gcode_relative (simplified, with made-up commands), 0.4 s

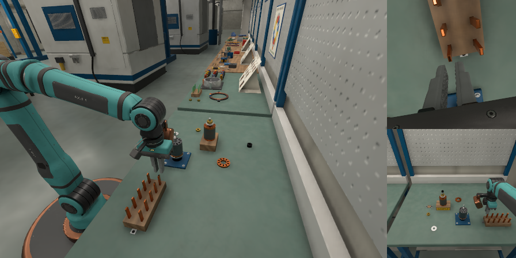R 500 107 100, 0 0 -100, -98 -21 0, 12. Camera 829 -254 555, -38 76 -52, 90 43 -3

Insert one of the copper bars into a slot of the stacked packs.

G91 G1 X-0.1 Y-0.1 Z-10.3
